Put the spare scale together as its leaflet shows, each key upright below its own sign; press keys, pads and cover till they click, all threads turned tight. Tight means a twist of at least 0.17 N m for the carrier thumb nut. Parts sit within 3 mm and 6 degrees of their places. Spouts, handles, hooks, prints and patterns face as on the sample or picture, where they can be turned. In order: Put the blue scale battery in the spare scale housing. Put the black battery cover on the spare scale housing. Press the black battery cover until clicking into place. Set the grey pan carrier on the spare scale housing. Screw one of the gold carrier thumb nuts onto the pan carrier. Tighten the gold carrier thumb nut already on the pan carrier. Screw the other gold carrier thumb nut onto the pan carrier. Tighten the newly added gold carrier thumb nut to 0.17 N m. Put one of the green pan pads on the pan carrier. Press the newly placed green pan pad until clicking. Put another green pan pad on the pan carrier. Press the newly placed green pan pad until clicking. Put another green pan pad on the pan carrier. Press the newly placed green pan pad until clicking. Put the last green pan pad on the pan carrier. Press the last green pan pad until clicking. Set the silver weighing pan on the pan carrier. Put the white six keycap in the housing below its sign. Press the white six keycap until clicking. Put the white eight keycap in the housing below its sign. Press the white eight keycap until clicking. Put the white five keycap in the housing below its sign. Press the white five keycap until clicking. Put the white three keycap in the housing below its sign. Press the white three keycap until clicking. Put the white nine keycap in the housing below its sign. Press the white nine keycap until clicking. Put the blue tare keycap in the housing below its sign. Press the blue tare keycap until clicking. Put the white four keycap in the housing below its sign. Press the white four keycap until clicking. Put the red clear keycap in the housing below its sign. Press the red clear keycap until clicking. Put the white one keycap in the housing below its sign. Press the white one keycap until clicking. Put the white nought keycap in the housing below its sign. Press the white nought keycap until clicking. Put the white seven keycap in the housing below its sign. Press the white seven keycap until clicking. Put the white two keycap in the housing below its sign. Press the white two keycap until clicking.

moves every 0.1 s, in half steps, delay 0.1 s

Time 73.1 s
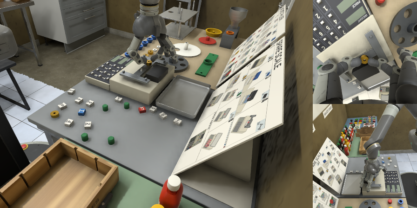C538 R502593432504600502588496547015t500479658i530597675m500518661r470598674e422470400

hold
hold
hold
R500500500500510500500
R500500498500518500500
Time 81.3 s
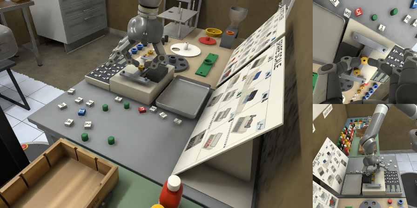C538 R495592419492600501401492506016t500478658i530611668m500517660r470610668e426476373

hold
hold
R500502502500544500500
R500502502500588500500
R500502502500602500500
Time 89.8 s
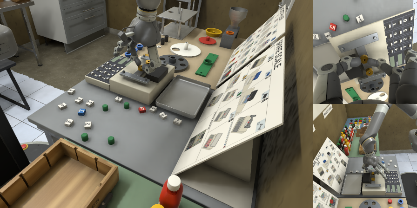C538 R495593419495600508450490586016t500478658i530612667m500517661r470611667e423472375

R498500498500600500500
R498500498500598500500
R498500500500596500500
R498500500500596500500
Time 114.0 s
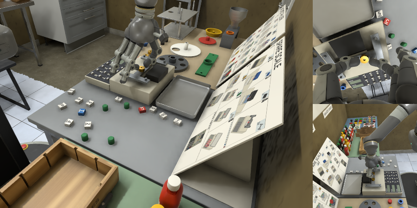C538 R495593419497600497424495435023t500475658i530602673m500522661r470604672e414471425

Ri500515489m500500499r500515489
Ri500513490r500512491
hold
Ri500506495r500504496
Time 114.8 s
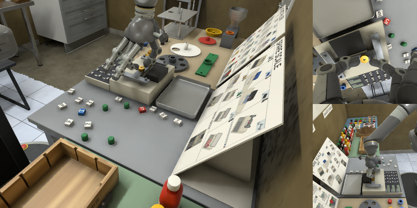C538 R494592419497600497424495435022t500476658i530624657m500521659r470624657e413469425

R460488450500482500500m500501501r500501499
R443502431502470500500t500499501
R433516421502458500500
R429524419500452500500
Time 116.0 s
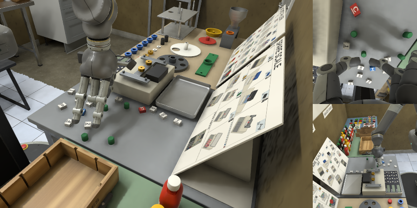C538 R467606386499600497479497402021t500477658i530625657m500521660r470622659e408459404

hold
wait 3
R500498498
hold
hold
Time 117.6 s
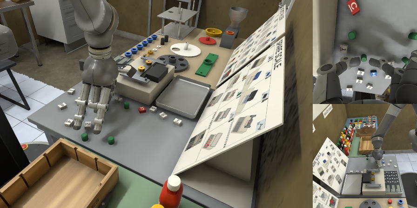C538 R467612385499600497479496402018t500478658i530625657m500519660r470622660e413462404

Rt500504500m500495500r500503497
Rt500503500m500495500
Rt500503500m500495500
Rt500500498i500499501m500497498r500503497
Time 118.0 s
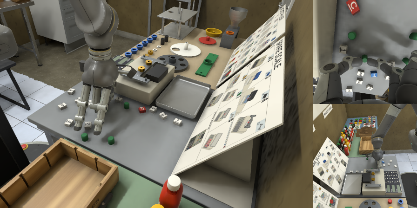C538 R467612385499600497479496402010t500482659i530625657m500515661r470621660e413462404

Ri500496504r500500499
Ri500494505r500499501
Rt500503499i500494505m500497499r500499501
Ri500495504m500497499r500499500
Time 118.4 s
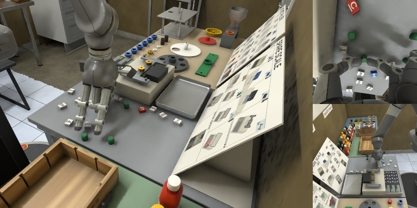C538 R467612385499600497479496402010t500481658i530620661m500514660r470617663e413462404

R500496500i500495504
R500480500
R500456500t500502499i500496503r500495504
R507428505500496500500
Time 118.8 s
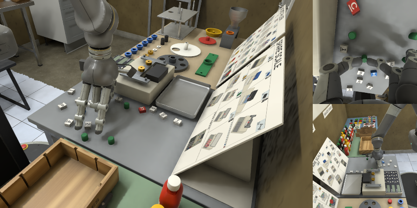C538 R467609385499600497479496402010t500481658i530615665m500515660r470616664e409460404

R519408518500494500500
R543414542500490500500
R568432565500488502500i500499501r500501499
R586454578500488502500
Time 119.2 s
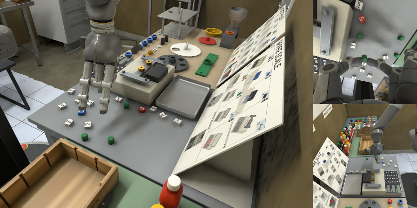C538 R474591392500600497484497401010t500481658i530614666m500515660r470612668e402456406

R591472585500486500500
R592478587500486500500i500502498r500499501
R592478587500488500500
R594480587500488500500
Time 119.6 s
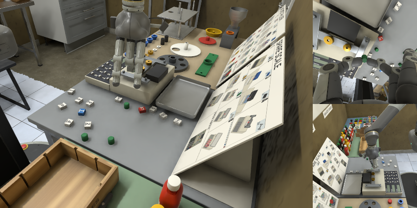C538 R494584410499600496494496400010t500481658i530613666m500515660r470613667e412464414

R590486587500488498500i500498501r500501499
R579506585502488498500i500496503m500496498r500502498
R566524578502490498500
R545532557r500499500
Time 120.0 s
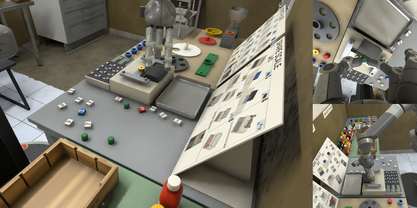C538 R512583430499600496503496400010t500481658i530612667m500515660r470613667e423478421

R526528535500498498500r500497502
R509516516
hold
hold
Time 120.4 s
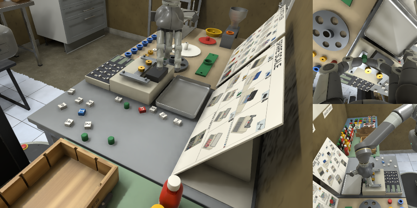C538 R517588437500600496505496400010t500481658i530611668m500515660r470610668e426483424

hold
hold
R500506502
R500512502
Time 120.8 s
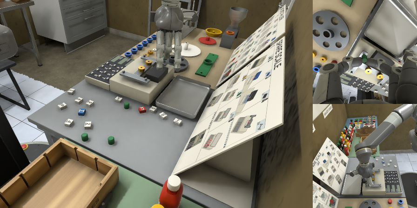C538 R517588437500600496505496400010t500481658i530611668m500515660r470610668e426483424

R500514502
R500512500m500497498
R500508500t500501500m500499500
R500504500t500499500m500501500
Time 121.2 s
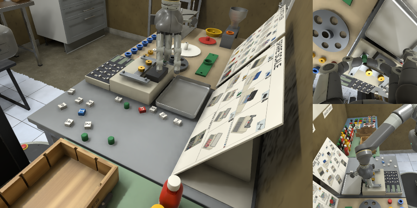C538 R517591437500600496505496400010t500481658i530611668m500515660r470610668e427484424

R500502500t500497500m500502500
Rm500503500
Rt500499500i500504497m500503500r500504497
Ri500509494r500509493
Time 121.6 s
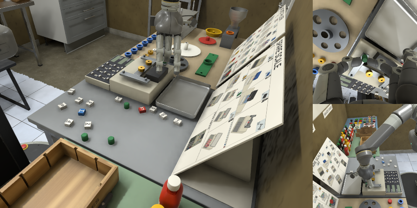C538 R517592437500600496505496400014t500479658i530611668m500517660r470610668e427484424

R500498498i500511492r500511492
R500490498i500509493r500510492
R501484496i500506495
R500486490498500500500r500504497
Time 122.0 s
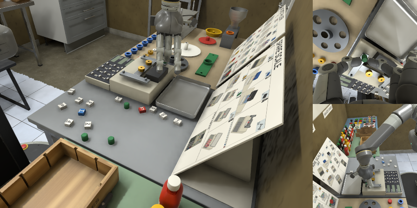C538 R517590437500600496505496400015t500479658i530622660m500518660r470621660e427484424

R499494482i500502498
R499500480
R501506482i500501499
R500512490i500503497
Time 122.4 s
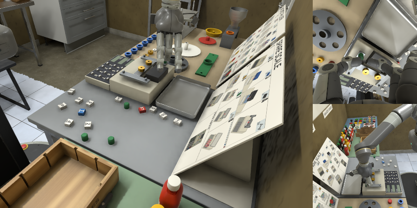C538 R517589433500600495505495400015t500480658i530622659m500518660r470625657e427483422

R499518496
R500520500498500500500i500503497
R498524498i500503497
R499528496
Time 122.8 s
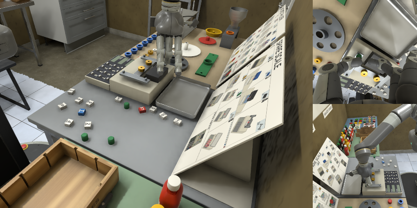C538 R517591433501600495505495400014t500481656i530622659m500518660r470624657e427484423

R499532494t500497504
hold
Rt500495507
hold
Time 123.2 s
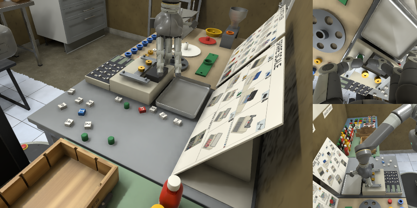C538 R517592434501600496505496400012t500483653i530622659m500518660r470624657e427484422

Rt500494508
R498522489t500489509m500503499
R495500485t500488510m500503500
R488476478t500487510
R473462455498492502500t500490507m500501500
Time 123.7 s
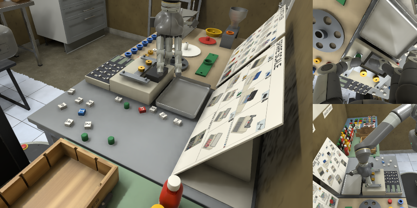C538 R516590431500600495504495400023t500474661i530622659m500521660r470624657e426482421

R461458430498482500500t500497501
R453480409500470500500t500504496
R451508398500460502500t500506495
R449526396500456502500
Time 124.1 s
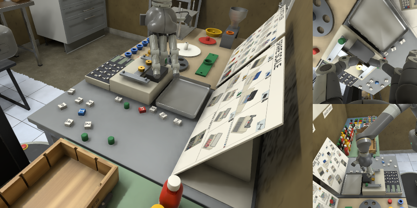C538 R507586412502600495526495404024t500473660i530622659m500521660r470624657e419470411

R449532398500456502500t500503498
R449534396500456500500t500502499
R451534398502456500500
R449532398502456502500
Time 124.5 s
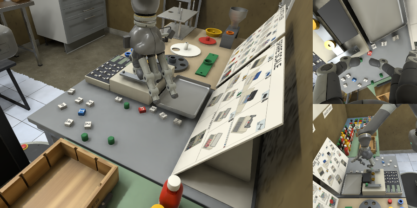C538 R496593389503600497558496418021t500476658i530622659m500521660r470624657e416464398

R449534396500456502500
R451534396500456500500
R451534398500458500500
R452532402500464502500
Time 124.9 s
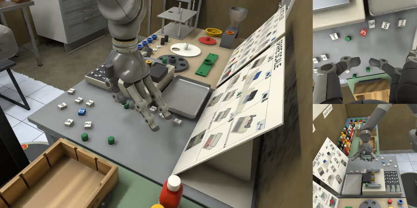C538 R485601366504600498581496442021t500477658i530622659m500521660r470624657e414462383

R458528414500472502500
R469522436500484500500
R479514458500494500500
R489506480
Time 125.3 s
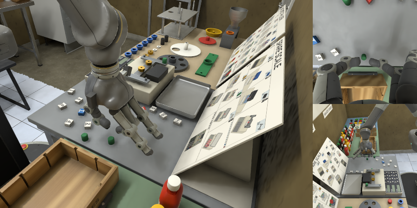C538 R478606351503600499589496454021t500477658i530622659m500521660r470624657e413463374

R497502493
hold
hold
R500508500
R502516500
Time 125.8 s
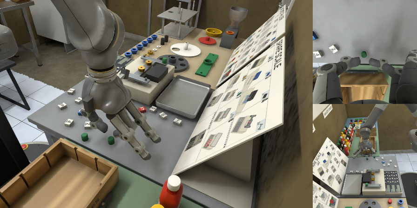C538 R478606350503600498589496454021t500477658i530622659m500521660r470624657e413464373

R502520500
R500520500
R500518500
R500514500t500504500i500502498m500496500
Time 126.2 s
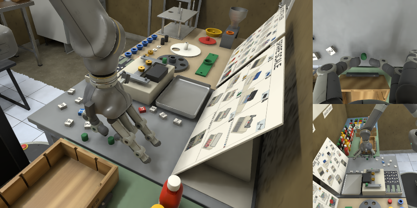C538 R478611351503600498589497454021t500477658i530622659m500521660r470624657e416466372

R500508500t500505500m500495500
Rm500495500
Rt500504500i500503497m500495500
Rt500503500m500495500
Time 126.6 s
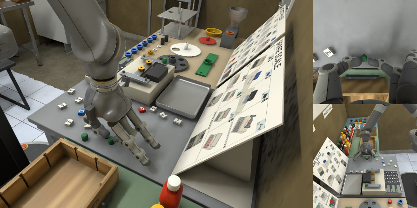C538 R478612351503600498589497454012t500481658i530621660m500516660r470624657e417467372

R500502500t500504500m500495500
Rt500500499i500503497m500498499
Rt500501498i500501499m500497498r500497503
Ri500499501m500497497r500495504
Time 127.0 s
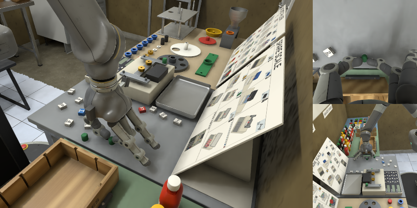C538 R478612351503600498589497454010t500481659i530620661m500515661r470624657e417467372

Rt500503498i500498501m500496498r500494505
Ri500499501
R500496500i500499501r500499500
R500482502i500496503
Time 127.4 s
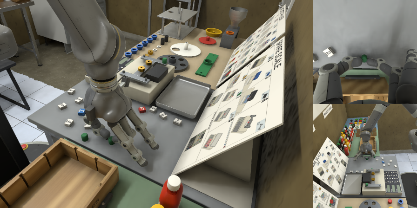C538 R478612351503600498589497454010t500481658i530618663m500515660r470615665e417467372

R501464508i500498501r500502498
R505448531
R512442561i500498501
R517450588i500495503
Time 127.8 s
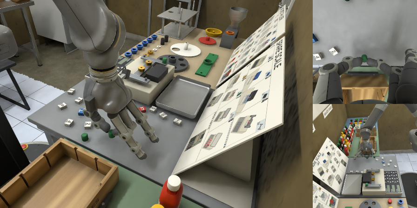C538 R479603355503600498589496454010t500481658i530616664m500515660r470611668e411461377

R520460605
R521468613
R521470615
R521472615
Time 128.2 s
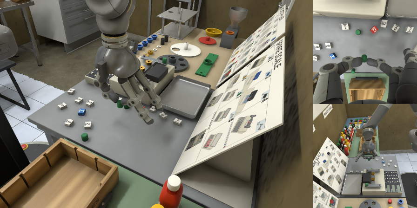C538 R483595379503600498589496454010t500481658i530611667m500515660r470611668e408458389

R521472613
R521472611
R521472613
R521472613
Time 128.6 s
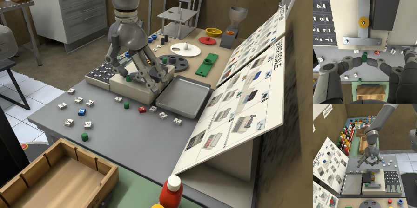C538 R487588404503600498589496454010t500481658i530611667m500515660r470611668e408458399

R521472613
R521476613
R523484612
R525502602
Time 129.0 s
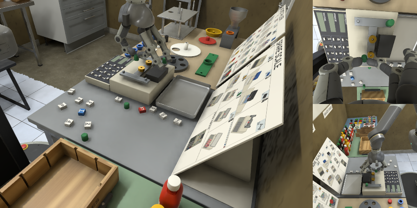C538 R492583429503600498589497454010t500481658i530611667m500515660r470611668e410461409

R525520588
R522528561
R517526533
R508516514
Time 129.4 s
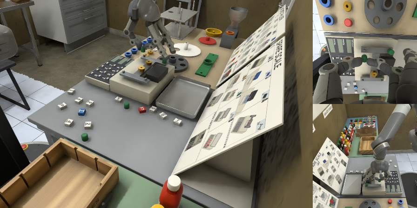C538 R497587446503600498589497454010t500481658i530611667m500515660r470611668e416469416

hold
hold
hold
R500504498
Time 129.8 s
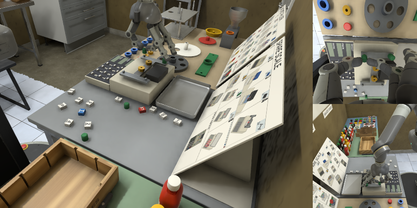C538 R497588447503600498589497454010t500481658i530611667m500515660r470611668e416469416

R500510498
R498514498
R498512498t500502499r500505497
R500508500t500501500m500499500r500502499
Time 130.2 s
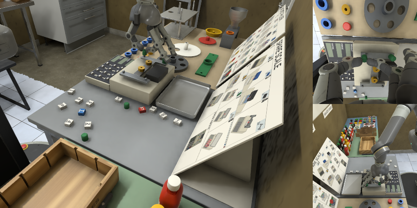C538 R497591447503600498589497454010t500481658i530611667m500515660r470611668e417470416

R500504500t500499500m500501500r500499500
Rt500498500m500503500r500498501
Rt500497500r500497502
Rt500499500i500506496m500503500r500506496
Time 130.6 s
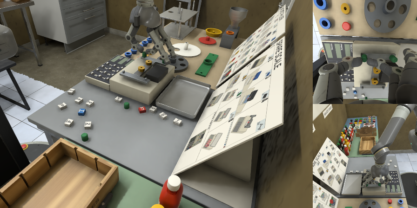C538 R497591447503600498589497454012t500480658i530611667m500516661r470611668e417470417

Ri500510493r500509493
Ri500510492r500511492
R500492498i500508494
R502484498498500498500i500505496
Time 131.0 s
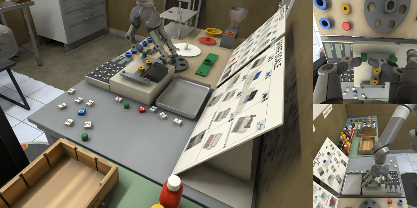C538 R497591447503600498589497454015t500480658i530620661m500518661r470619662e417470416

R509486495r500504496
R516494493i500501499r500503497
R518502489i500501499
R516506491
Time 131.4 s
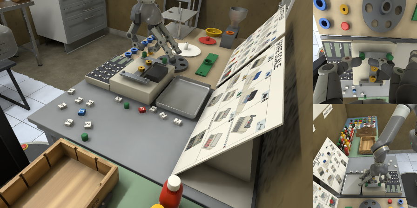C538 R500589446504600498589495454015t500480658i530624658m500518661r470623658e418470416

R509510495498500498500
R502516500
R498520500
R500524498t500499501
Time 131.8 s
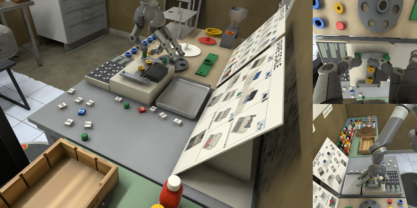C538 R501591445505600497589494454014t500481657i530624657m500518661r470624657e419471417

R500528498
R502530498500500500500t500497504
R503528496
Rt500495507
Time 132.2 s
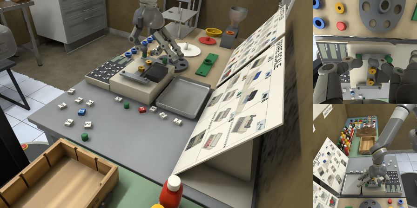C538 R501592445505600498589495454012t500483653i530624657m500518661r470624657e420472416

Rt500495508
Rt500494509
R503522494t500490510m500503500
R496500489t500489510
R486476477t500488510
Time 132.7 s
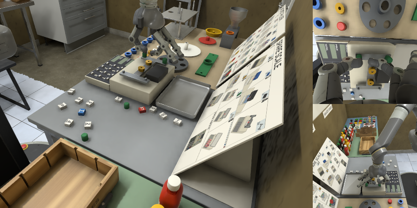C538 R501592445505600499589495454015t500481655i530624657m500519661r470624657e419471416

R472462452t500489508
R463458431t500496501
R457478411t500503496m500500499
R454502401500500502500t500505494
